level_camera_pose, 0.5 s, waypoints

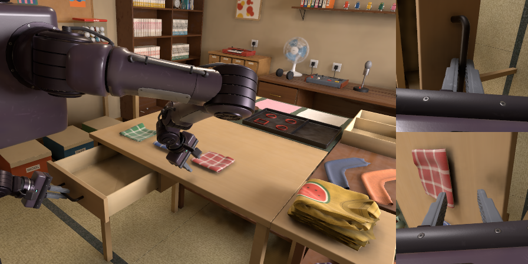R 13 498 891, 39 76 51, -47 64 -61, 45. L -434 629 849, 64 52 56, -32 85 -42, 10. Base. Camera 1332, 2 39 92, 100 -6 0
R503624473539576551453564439045 L391657462564552556468585458010 B500500500

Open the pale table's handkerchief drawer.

L389657459563555555466583456000
